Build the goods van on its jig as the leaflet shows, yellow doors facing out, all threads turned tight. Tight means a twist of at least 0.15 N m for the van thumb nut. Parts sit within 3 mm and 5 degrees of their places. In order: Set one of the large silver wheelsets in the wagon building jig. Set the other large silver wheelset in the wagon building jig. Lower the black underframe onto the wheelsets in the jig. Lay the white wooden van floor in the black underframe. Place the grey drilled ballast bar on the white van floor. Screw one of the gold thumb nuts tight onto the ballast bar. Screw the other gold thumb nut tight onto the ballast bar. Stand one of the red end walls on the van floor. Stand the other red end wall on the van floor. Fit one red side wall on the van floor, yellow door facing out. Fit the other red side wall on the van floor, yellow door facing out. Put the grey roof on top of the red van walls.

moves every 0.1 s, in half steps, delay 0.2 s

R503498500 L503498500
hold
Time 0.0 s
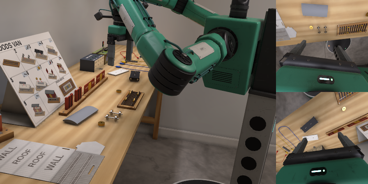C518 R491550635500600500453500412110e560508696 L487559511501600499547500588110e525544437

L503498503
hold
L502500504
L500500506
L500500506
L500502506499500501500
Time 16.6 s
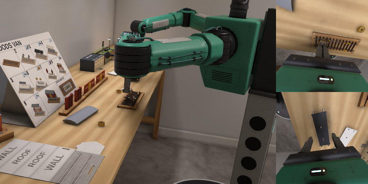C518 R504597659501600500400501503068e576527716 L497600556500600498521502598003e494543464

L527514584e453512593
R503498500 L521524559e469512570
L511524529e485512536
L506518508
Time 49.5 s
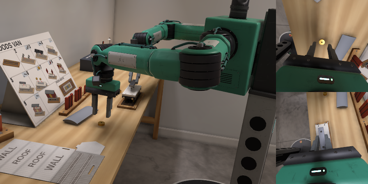C518 R501592563488576436402500518019e546546683 L475605494501600499405501532041e541538430

hold
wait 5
R503496503
hold
hold
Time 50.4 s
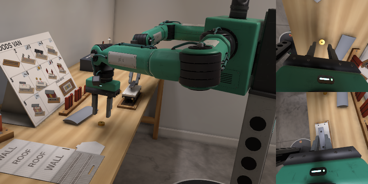C518 R502593563488576436402500518019e546546683 L475605494501600499405501532041e541538430

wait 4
R500500500
R499502499500502500500
R499502499
R501504501
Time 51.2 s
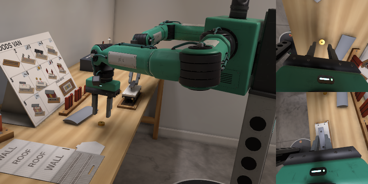C518 R501593563488576436402500518019e546546683 L475605494501600499405501532041e541538430

R504506501
R503504500
R503502500
R503502500
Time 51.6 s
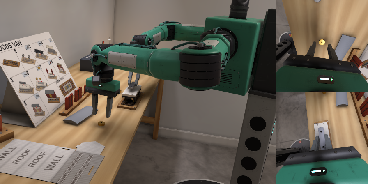C518 R501595563488576436402500519019e546547683 L475605494501600499405501532041e541538430

R503504500
R503508503
R503508503
R503508500
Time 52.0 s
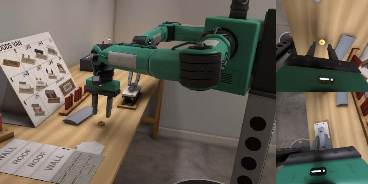C518 R501596563488576436402500519019e546548683 L475605494501600499405501532041e541538430

R503508500
R503506500
R501504501
R501498501
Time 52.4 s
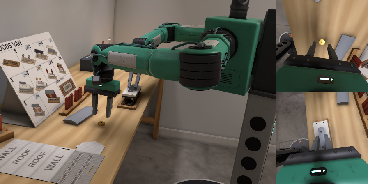C518 R501598563488576436402500519019e546549683 L475605494501600499405501532041e541538430

hold
R503498500
hold
hold
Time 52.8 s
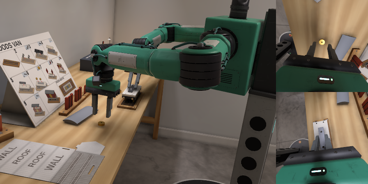C518 R501598563488576436402500519019e546549683 L475605494501600499405501532041e541538430

hold
R501498501500500500513 L501498501500460500500
R501494501503498500500 L501498501500428500500
R502476507508492500500 L501498501500448500500
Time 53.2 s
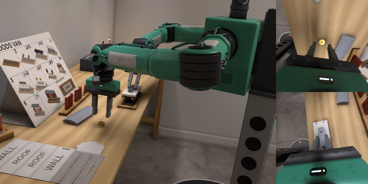C518 R501598563488576436402500519021e546549683 L475605494501600499404501528041e541538430

R499460513513482498500
R491464524520474497500
R484476537524468498500
R481486543527466501500
